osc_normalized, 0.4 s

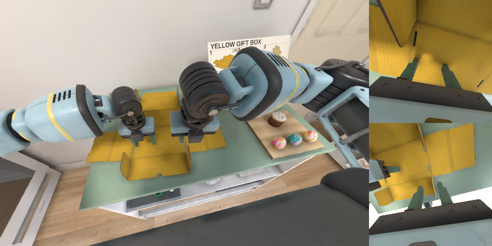R 415 -76 121, 20 4 -98, -9 -99 -6, 35. L 500 84 15, 1 0 -100, -6 -100 0, 59. Base. Head -12 50. Camera 204 -17 454, 63 -13 -76, -21 -98 0

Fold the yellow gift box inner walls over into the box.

[-0.256, 0.053, -0.329, -0.079, -0.086, -0.016, 0.47, 0.000, 0.000, 0.000, 0.000, 0.000, 0.000, -0.08, 0.000, 0.000, 0.000, 0.000, 0.000]
